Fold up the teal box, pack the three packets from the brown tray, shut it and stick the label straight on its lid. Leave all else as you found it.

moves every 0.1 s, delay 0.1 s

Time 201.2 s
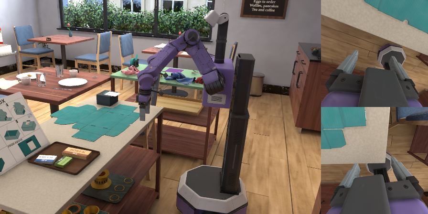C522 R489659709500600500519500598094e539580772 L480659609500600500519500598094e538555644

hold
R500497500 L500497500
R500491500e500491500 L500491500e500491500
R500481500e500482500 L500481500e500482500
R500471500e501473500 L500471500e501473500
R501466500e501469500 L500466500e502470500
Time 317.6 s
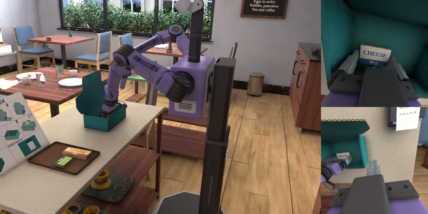C522 R439642684478598499526507596000e523558717 L422683633484598506533500594094e457569576

hold
L500498499
L500488499
L500475499
L501457500
L503444499e510468481
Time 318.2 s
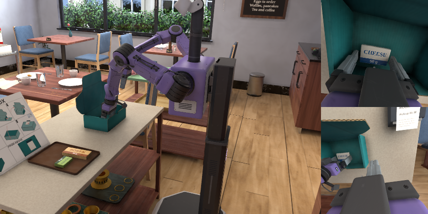C522 R439642684478598499527507596000e523558717 L422681632484598506533500594093e457568575

L504434499e512464476
L504433495e513465473
L498447482e509471468
L491464465499500500500e504478461
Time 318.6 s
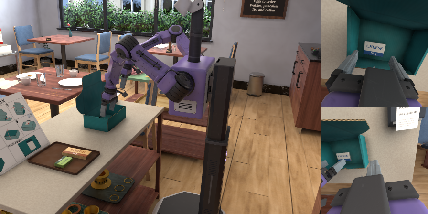C522 R439642684478598498526507596000e523558717 L423663632484598506533500594093e461557569

L483479446e500484451
L477485432e499488443
L475487425e501491436
L474487422500502500479e503495433
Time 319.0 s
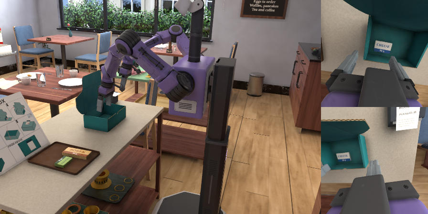C522 R439642684478598498526508596000e523558717 L420653619483598506534500594093e463551555

L475489422500508500500e503502429
L474491422500515500500e504511426
L474496423499524500500e504522424
L474500425499531500500e505532425
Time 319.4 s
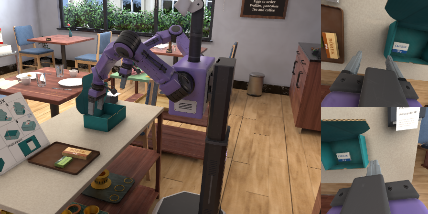C522 R439642684478598498526508596000e523558717 L413649595484598507539500592072e464550534

L474502428499537500500e506538430
L475504431499540500500e508541437
L476505432499541500500e509542446
L476506433499542500500e509541456
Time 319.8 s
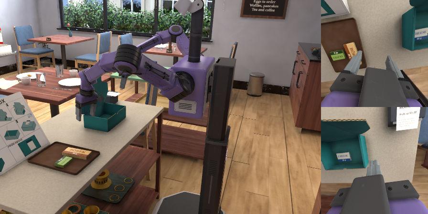C522 R439642684478598499526507596000e523558717 L406649572487598513569499572072e467561511

L476505433499542501500e509538464
L476505433499542501500e507533473
L477505432499542501500e505527481
L477505433499542500500e501523489
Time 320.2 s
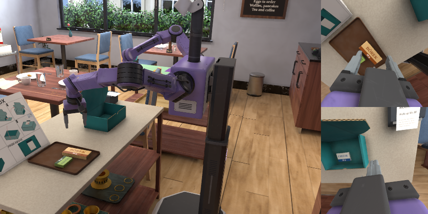C522 R439642684478598499526507596000e523558717 L399650552494598517594500535072e470573498

L478505434499541500500e497519495
L479504438499539500500e494516500
L482504447499533500500
L486503458499526501500
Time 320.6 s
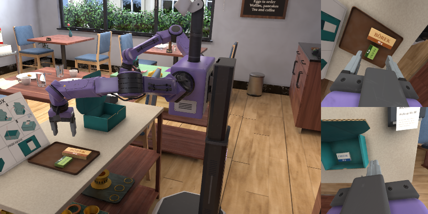C522 R439642684478598499526507596000e523558717 L393652531502598518600500491072e470579496

L491502473499517501500
hold
hold
L499499499500501500500
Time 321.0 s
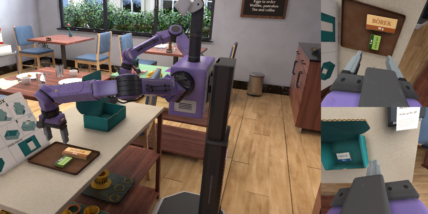C522 R439642684478598499526507596000e523558717 L390653520505598517595500468072e468582497

hold
hold
L500500500
L500502500
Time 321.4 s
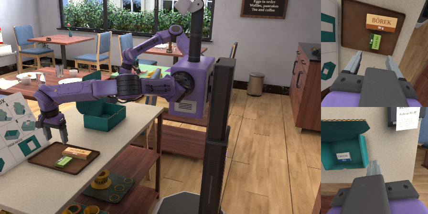C522 R439642684478598499527507596000e523558717 L390652520506598517595500467072e468582497

L501514502
L502528505
L503545508
L503555509
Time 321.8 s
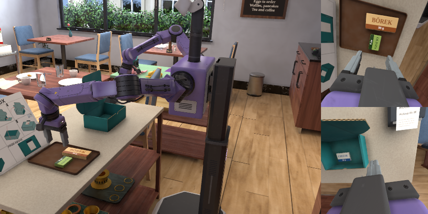C522 R439642684478598499527507596000e523558717 L390657520506598516595500467072e468582497

L504556509
L503550508
L503540506
L502533505
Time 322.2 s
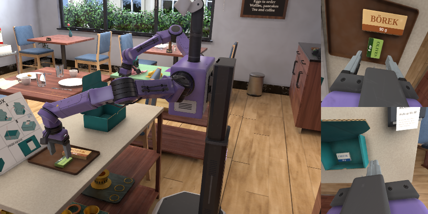C522 R439642684478598499527507596000e523558717 L391674523506598516595500467072e464586500

L502526504
L502522504
L501514503
L501508501500500500495
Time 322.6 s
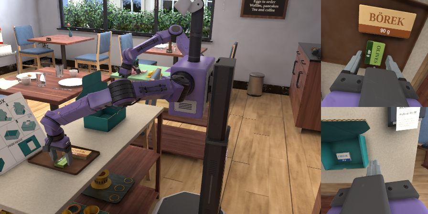C522 R439642684478598499526507596000e523558717 L392682525506598516595500467072e462589502

hold
L500500500500500500495
hold
L500499500500500500495
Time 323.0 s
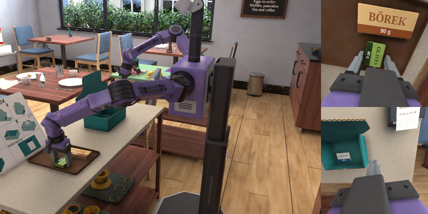C522 R439642684478598499527507596000e523558717 L392683525506598516595500467062e461590502

hold
L500500500500500500495
hold
L500500500500500500495
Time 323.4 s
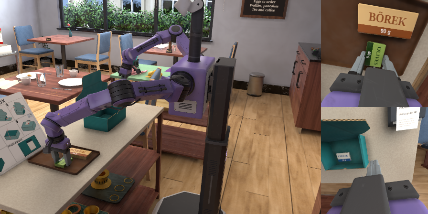C522 R439642684478598499527507596000e523558717 L392683525506598516595500467052e461590502

hold
L500500500500500500495
hold
L500498500
L500489500
L500476500e508493492
L500458500e511488489
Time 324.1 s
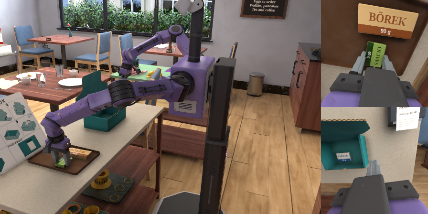C522 R439642684478598499527507596000e523558717 L392683525506598516595500467049e462590502

L502443503500498500500e515483486
L505433513500492500500e517479486
L510432525500483500500
L515445541500473499500
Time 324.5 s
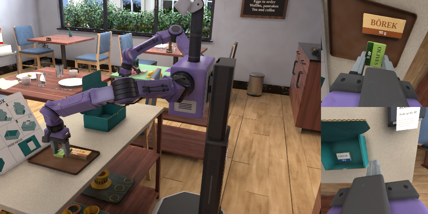C522 R439642684478598499526507596000e523558717 L392668525505598517595501469049e466585498

L519461553500464499500
L521477561500459499500
L522486564501457499500
L523491564501457499500e498473516
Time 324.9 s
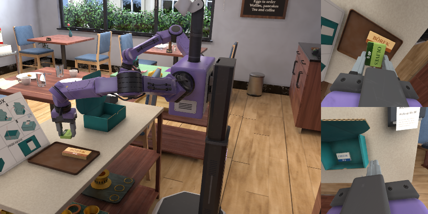C522 R439642684478598499527507596000e523558717 L396654540499599517600500502049e470578496

L523493564501457500500e495470522
L524494564501456500500
L524494564501456500500
L524494564501456500500
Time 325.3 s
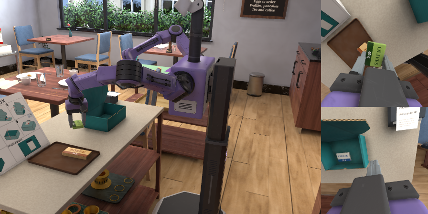C522 R439642684478598499527507596000e523558717 L402651560492599515588501547049e468568503

L523494567501457500500e493459560
L522496572501460500500e492464571
L520500577501464500500e492472579
L517505582501472499500e491483582
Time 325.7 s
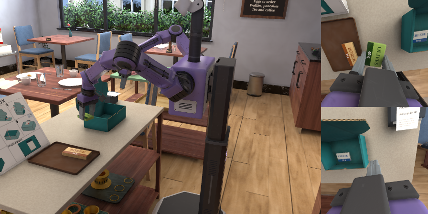C522 R439642684478598499527507596000e522558717 L408649580485598509558501581049e465555520

L513509585501480500500e491495582
L509513586501488500500
L506516586
L504517583
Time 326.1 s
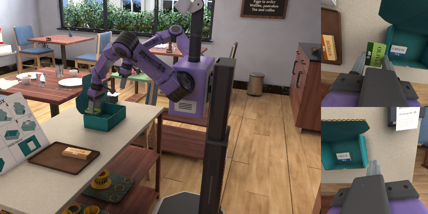C522 R439642684478598499527507596000e523558717 L411651606484599505535501594049e461552545

L503516577
L503513564e495528548
L502510550501501500500e497524535
L501506531
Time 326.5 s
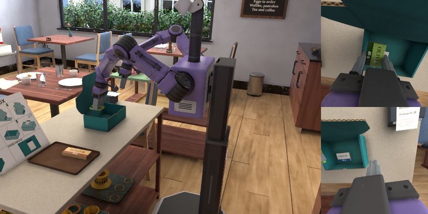C522 R439642684478598499527507596000e523558717 L411656630484599505533501595049e459559566

L500502516
hold
hold
L500500500
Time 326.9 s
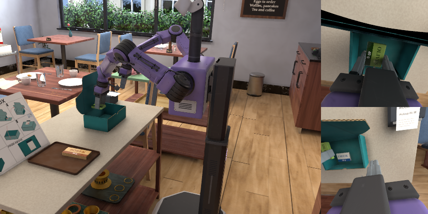C522 R439642684478598499526507596000e523558717 L411658638484598505533500594049e458563571

hold
L499502500500500500490
L495511501
L492523503
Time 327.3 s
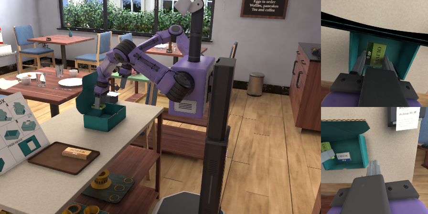C522 R439642684478598499527507596000e523558717 L411658638484598505533500594049e458563571

L491538503
L492548503
L495550502
L498545501
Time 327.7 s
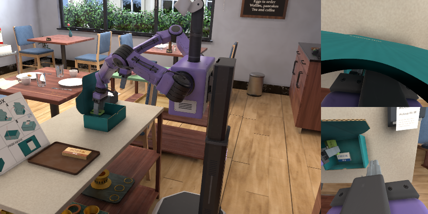C522 R439642684478598499527507596000e523558717 L409669639484599505533501594049e456570575

L500536500
L501527500
L501519500e497513501
L500513500
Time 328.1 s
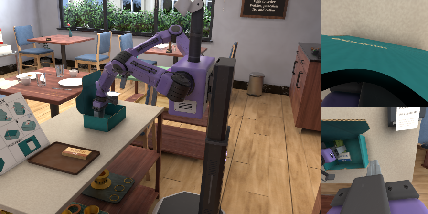C522 R439642684478598499527507596000e523558717 L408681639484599505533500594049e455577578

L500508500
L500504500501500500510
L500501500501500500508
hold
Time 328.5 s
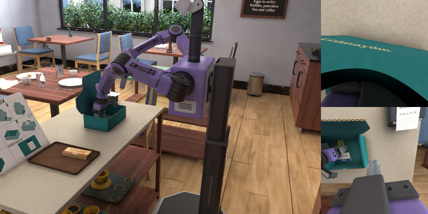C522 R439642684478598499526507596000e523558717 L408684639484598506533500594058e454580578

L500500500500500500500
L500498500
L500488500
L501474499
L504456498
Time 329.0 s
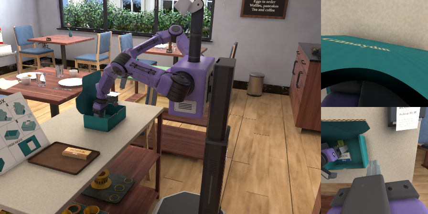C522 R439642684478598499527507596000e523558717 L408682639484598506534500594057e454580578

L508444496
L513435495
L516434490e513454477
L513447476e510459468
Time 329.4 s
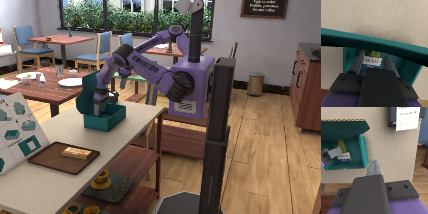C522 R439642684478598499526507596000e523558717 L411665638483598506533500594057e457569574

L507464458e506466459
L500478439e504471448
L496484426e504474440
L494486418e506477433
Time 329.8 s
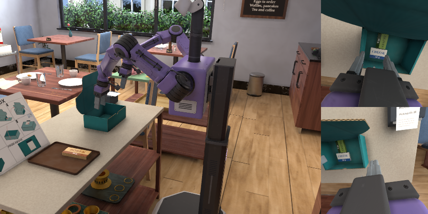C522 R439642684478598498526508596000e523558717 L413653626483598506533500594057e460557563

L495487414499500499510e509482430
L494490413499499500500e512487430
L493494412e515493430
L492499413499498500500e516499433
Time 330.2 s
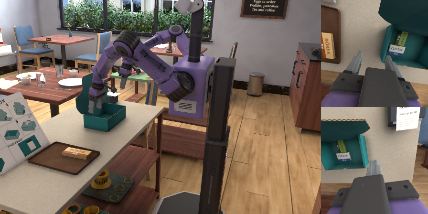C522 R439642684478598498526507596000e523558717 L412649600483598506533500594067e463550542

L491503413499498499500e517505435
L490506413499497499500e518510437
L489508413499497499500e520514440
L489509417499496500500e521516445
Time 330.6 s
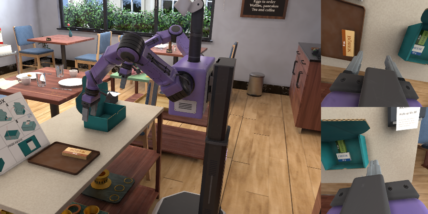C522 R439642684478598498526507596000e523558717 L410649573483598506531500595067e469550522

L490509423e520518452
L492508436499497500500
L494506450
L496504468
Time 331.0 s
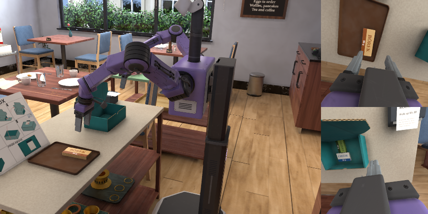C522 R439642684478598499526507596000e523558717 L408652550483598506528499596067e476556505

L498502483
hold
hold
hold
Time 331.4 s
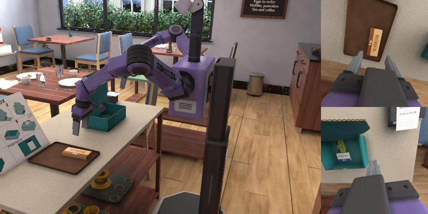C522 R439642684478598499527507596000e523558717 L408653544483598505527500596067e478557501

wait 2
L498513500500500500504
L495528501
L491546502e475519509
L489556503e470524513
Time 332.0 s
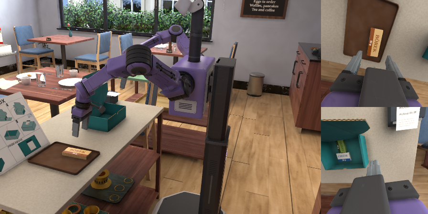C522 R439642684478598499526507596000e523558717 L407655544483598504527500596071e477558502

L489556503e470525514
L491550503e474522514
L493540503e479519512
L495533503
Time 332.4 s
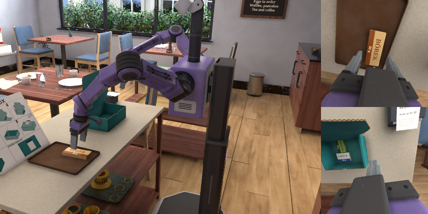C522 R439642684478598499527507596000e523558717 L404672545484599504527501596071e468565506

L496526502
L497522501
L498514501
L499508501501500500495
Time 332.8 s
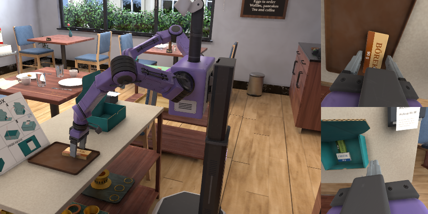C522 R439642684478598499526507596000e523558717 L402682545483599504527501596071e463570509

hold
hold
L500500500500499500495
hold
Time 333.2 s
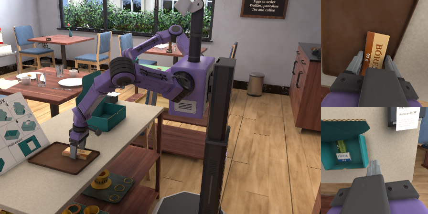C522 R439642684478598499526507596000e523558717 L402684545483598505527500596066e462571510

L500500500500500500495
hold
L500499500500500500495
hold
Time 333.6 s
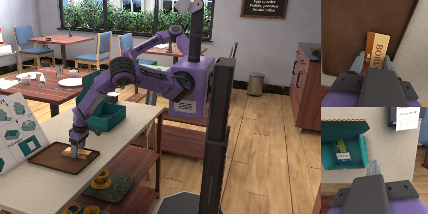C522 R439642684478598499527507596000e523558717 L402684545483598505527500596056e462571510

hold
L500498500
L500489500500500500495
L500477500
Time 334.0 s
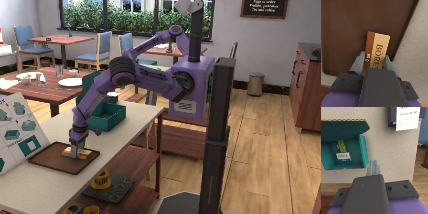C522 R439642684478598499527507596000e523558717 L402683545483598505527500596055e462571510

L500459500e517483488
L501444502e522478486
L504434511e524473490
L507431523500501500500e521471499
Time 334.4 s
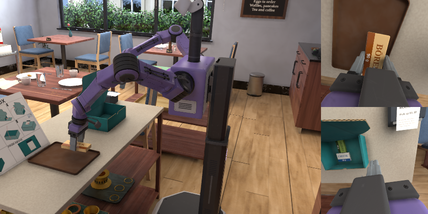C522 R439642684478598499526507596000e523558717 L402671546483598505527500596054e466566507

L512442543499502500500e512470515
L516457560499503500500
L520472573499503499500
L521482580500503499500e489478549
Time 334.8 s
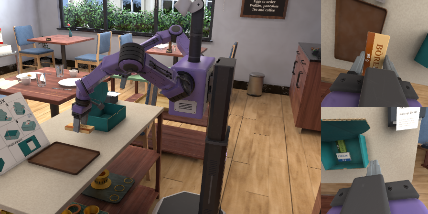C522 R439642684478598499527507596000e523558717 L405654558483598504528501596054e471557510

L522488582501504499500e488483552
L523491583e488488554
L522495583501503500500e489491558
L522499584e490496561
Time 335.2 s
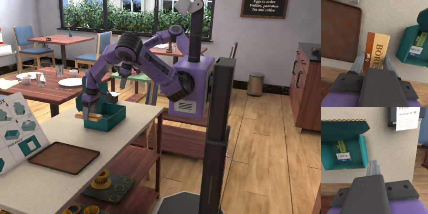C522 R439642684478598499527507596000e523558717 L410650584484599505532501595054e467551526

L521504584501502500500e490500565
L520507584e492506566
L520510584e494511567
L519512584e496516567
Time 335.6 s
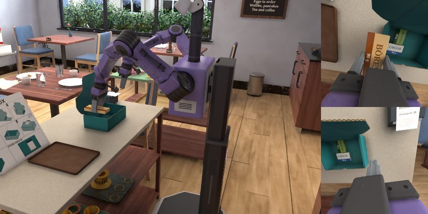C522 R439642684478598499527507596000e523558717 L415651609484599505533501594054e463550545

L519513584e499521567
L519513583e502525566
L518512579e505528562
L517511574e507530556
